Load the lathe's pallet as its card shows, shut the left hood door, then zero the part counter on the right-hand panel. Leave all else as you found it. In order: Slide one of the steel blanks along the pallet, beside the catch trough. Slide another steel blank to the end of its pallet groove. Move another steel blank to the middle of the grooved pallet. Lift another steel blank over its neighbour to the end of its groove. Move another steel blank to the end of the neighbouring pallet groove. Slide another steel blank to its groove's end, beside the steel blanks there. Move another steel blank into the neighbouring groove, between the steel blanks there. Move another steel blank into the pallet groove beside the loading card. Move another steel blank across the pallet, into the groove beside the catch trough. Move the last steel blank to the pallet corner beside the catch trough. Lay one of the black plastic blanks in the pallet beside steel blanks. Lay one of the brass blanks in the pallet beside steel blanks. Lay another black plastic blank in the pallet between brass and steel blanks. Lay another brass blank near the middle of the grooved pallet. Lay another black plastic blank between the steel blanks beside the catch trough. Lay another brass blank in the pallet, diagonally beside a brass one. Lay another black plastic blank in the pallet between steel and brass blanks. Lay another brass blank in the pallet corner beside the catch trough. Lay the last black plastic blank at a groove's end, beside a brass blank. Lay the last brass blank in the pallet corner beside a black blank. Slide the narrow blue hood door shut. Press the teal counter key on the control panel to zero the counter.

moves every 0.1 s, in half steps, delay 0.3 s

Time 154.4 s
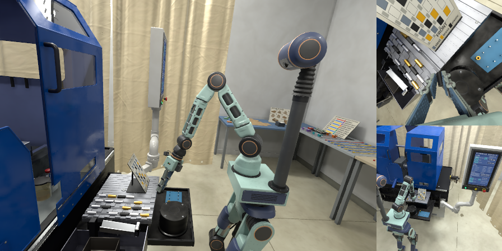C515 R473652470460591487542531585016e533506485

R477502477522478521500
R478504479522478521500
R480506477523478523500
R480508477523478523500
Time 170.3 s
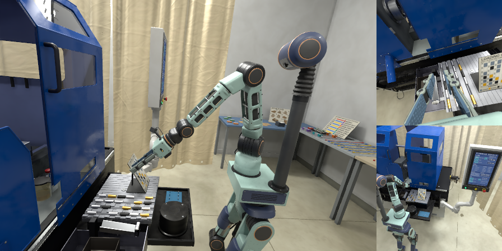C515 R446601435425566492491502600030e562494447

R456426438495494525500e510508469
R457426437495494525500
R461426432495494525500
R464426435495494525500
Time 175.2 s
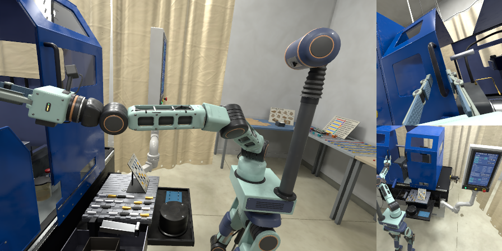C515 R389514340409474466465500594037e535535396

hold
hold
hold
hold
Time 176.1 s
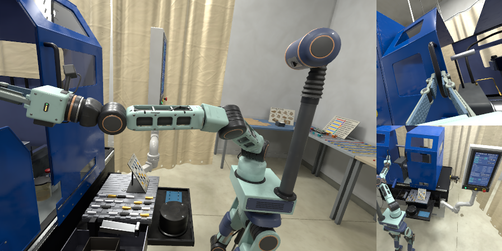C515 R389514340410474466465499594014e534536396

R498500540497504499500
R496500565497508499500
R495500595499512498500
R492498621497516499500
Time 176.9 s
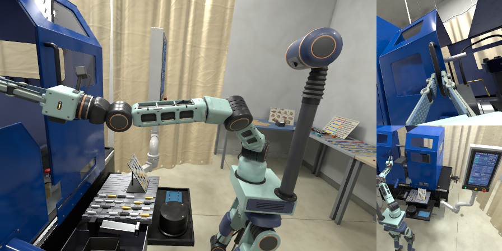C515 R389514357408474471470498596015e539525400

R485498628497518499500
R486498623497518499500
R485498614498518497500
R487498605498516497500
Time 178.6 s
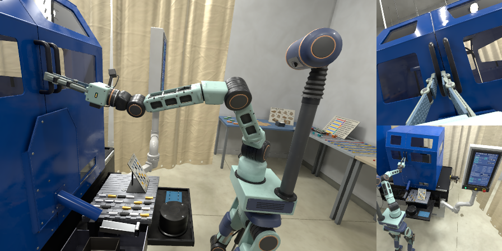C515 R387514408404474489489499599014e540514413

R501500494
R505498497
R511502502
R524506503e520490494
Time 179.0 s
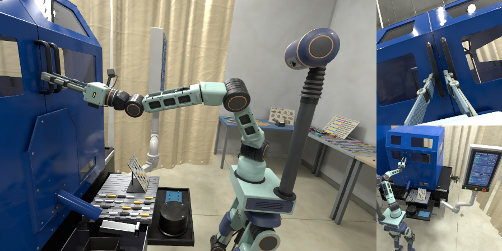C515 R386514409404474492491500600029e540515413

R548512504e540478495
R570518508500500500471e554466502
R578512529500502500500
R575504551500504500500
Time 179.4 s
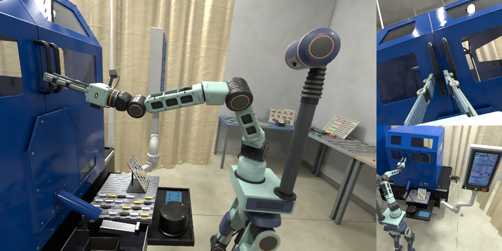C515 R390515409404474492491500600029e545512412

R553490575500504500500
R530478591501506502500
R515472601501508502500
R512470600500508500500e510478544
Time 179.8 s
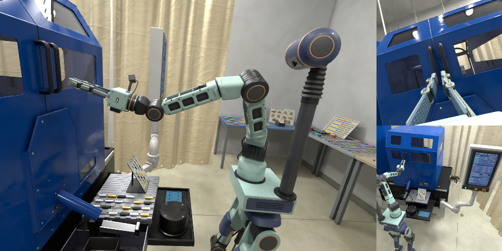C515 R407517417404474493493500600000e557502418

R514468599500506500500e511480541
R514472599500506500500e510482544
R515470601499508503500
R516470598499508503500
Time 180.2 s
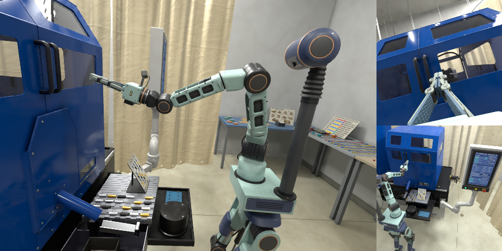C515 R410510439404474498498500600000e559497428

R517470597500508500500
R520470597500508500500
R523470598500508500500
R523472598500506500500
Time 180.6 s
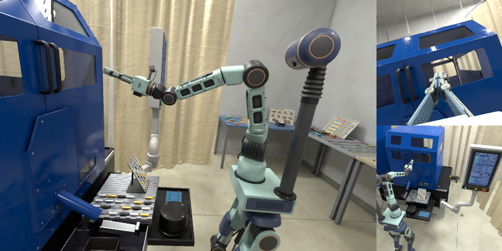C515 R414504460404473504504500600000e562493438

R524470597501506502500
R526472596499508503500e507496522
R528472595498508501500e508496519
R529472594500508500500e507496522
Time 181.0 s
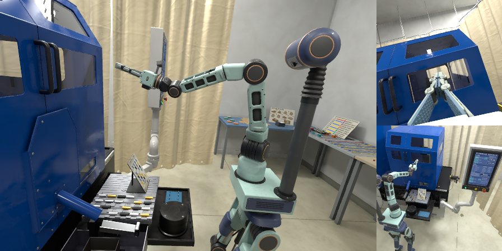C515 R419498483404473509509500600000e565491447

R533472596500508500500e505498521
R533472596501508502500
R534472593501506502500
R536474592498506501500
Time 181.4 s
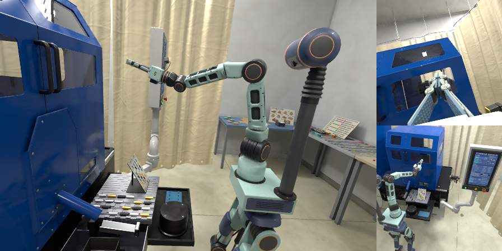C515 R426492504405472514515500599000e566490451

R538474592498508501500
R540474591501508502500
R542474590501508502500
R543474592500508500500
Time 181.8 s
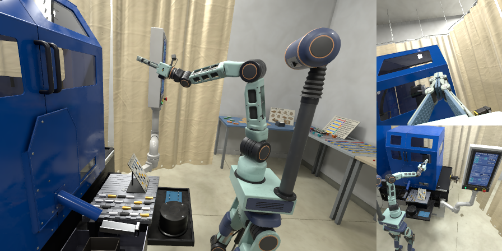C515 R434486524406472519520500598000e565491455

R544474591500508500500e467510512
R546474592499508503500
R543476589499506503500
R544474591501508502500
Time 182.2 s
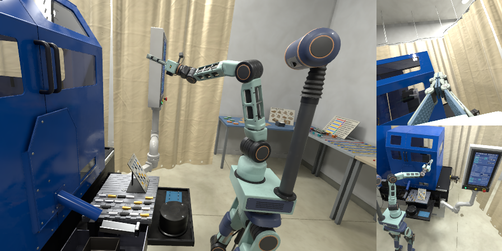C515 R443480545407471524525500597000e559492458

R547474591501508502500
R546474590499508503500
R544474591499508503500
R543474589501508502500e467524554
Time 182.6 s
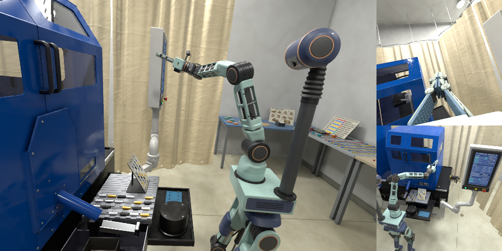C515 R453474565409470528530500595000e552495466

R540478581501508502500e474524554
R535480570e484522552
R526486550499504503500e492516539
R517492529e496510519
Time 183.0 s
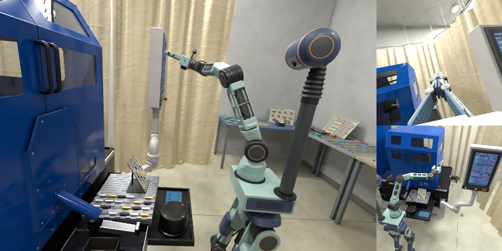C515 R463469584410470533535500594000e545501478

R508496512
R502498503500502500500
hold
hold
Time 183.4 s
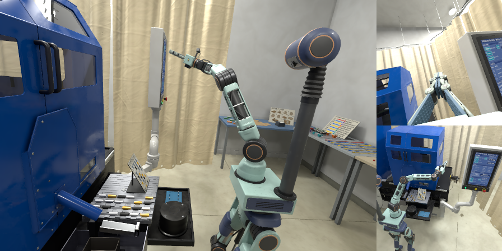C515 R468466594411470535537500593000e544503484

hold
B500498500
B500495500
B501491500
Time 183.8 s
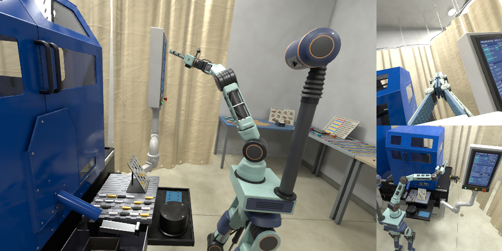C515 R468466594412470536537500593000e544503484

B501487500
B501484500
B501481500
B501479500
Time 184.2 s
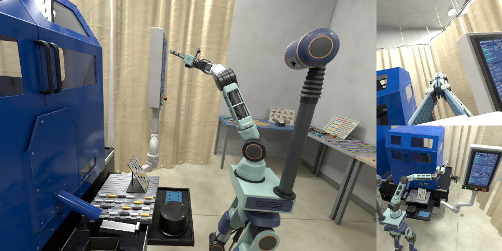C515 R468466597412470536537500593000e544503487

B501476500
B502473500
B502470499
B502468499
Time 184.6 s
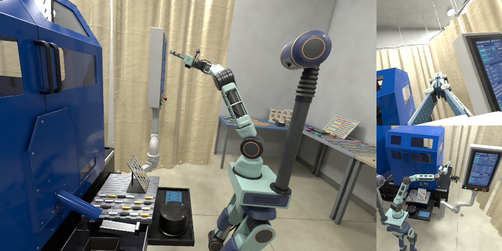C515 R467466605412470536537500593000e543503497

B502466500
B502465500
B502463500
B502463500
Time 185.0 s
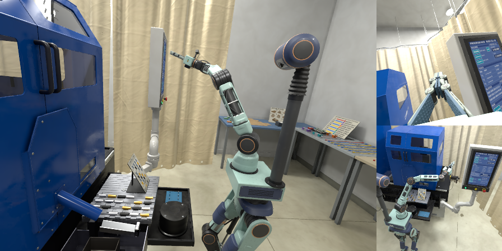C515 R467466619412470536537500593000e543503511

B502462500
B502462500
B502462499
B502463499
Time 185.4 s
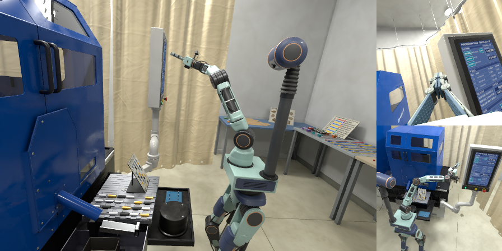C515 R466466636412470536537500593000e542503527

B502463500
B502463500
B502465500
B502467500
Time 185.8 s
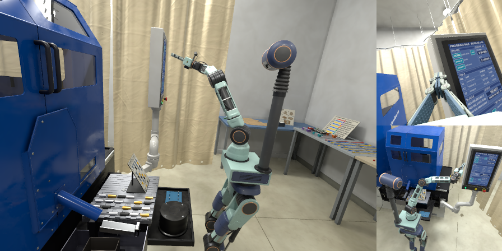C515 R466466652412470536538500593000e541503544

B502470500
B502471500
B501474500
B501477499
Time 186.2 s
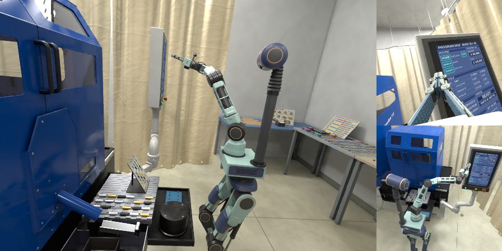C515 R465466668412470536538500593000e541503559

B501480499
B501482500
B501486500
B501490500
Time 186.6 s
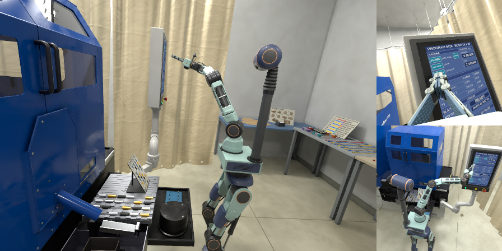C515 R465466679412470536538500593000e540503569

B501493500
hold
hold
hold
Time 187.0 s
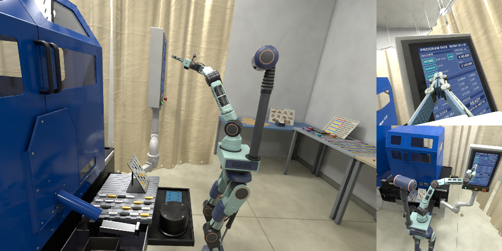C515 R465466685412470536538500593000e540503574

hold
hold
R488496501
R476492500
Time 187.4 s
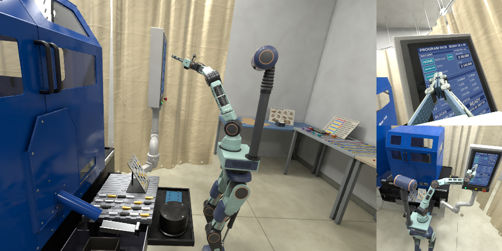C515 R464466685412470536538500593000e540503574

R456488499
R441484499500502500500
R444488499501502502500
R456494499
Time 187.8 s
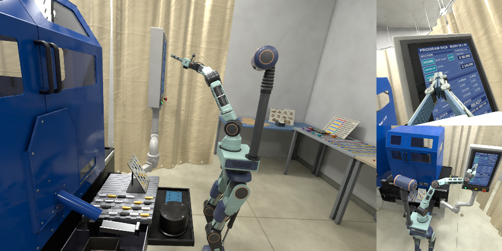C515 R461465685412470536538500593000e538505576

R471498500
R479498497
R484498498
R490500500
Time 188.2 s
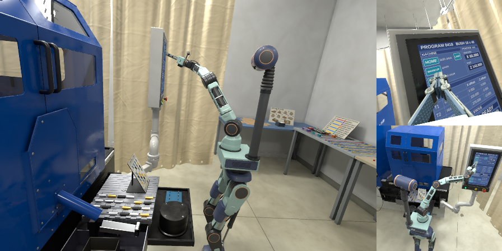C515 R449463685412469536538500592000e534508578

hold
hold
R502502496
R517504493
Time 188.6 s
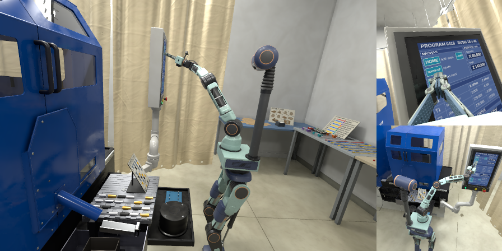C515 R448462685412469537539500592000e534508579

R543508488
R568512486500500500540e525472466
R580524480500500500540e532466459
R580536475499500498540e541464458
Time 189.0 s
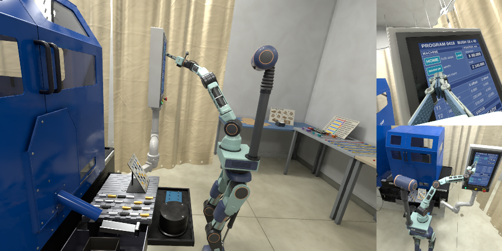C515 R452464684412469537538500592000e536506575

R573542475499500498540
R562540477502498499540
R542530484502498499538
R525520490
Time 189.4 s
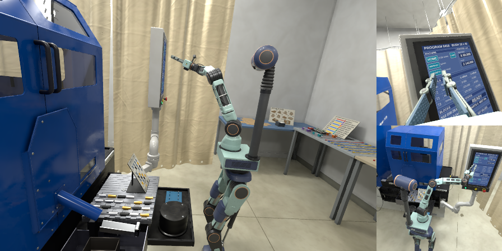C515 R469470678413469537539501592032e545498566

hold
R503502501499500498500
hold
hold
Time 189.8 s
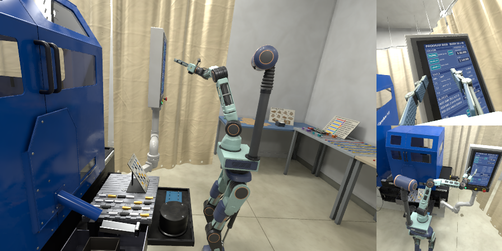C515 R476475676412468536538500592070e549496563

hold
hold
R500500500
hold
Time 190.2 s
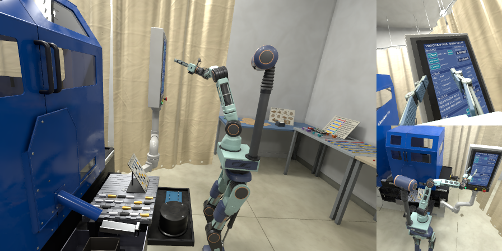C515 R476475676412469537538500592070e549496563

hold
hold
hold
hold
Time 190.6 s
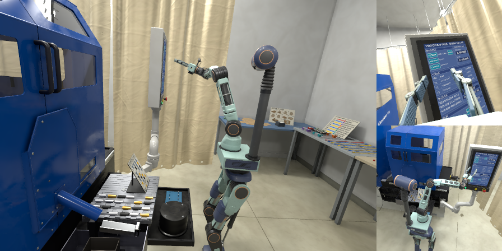C515 R476475676412469537538500592070e549496563

hold
hold
hold
hold
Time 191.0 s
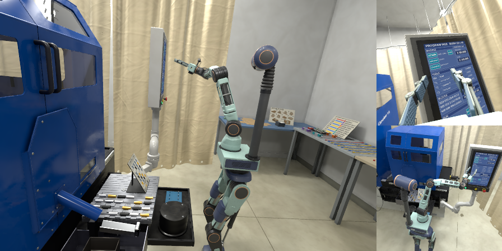C515 R476475676412469537538500592070e549496563

done
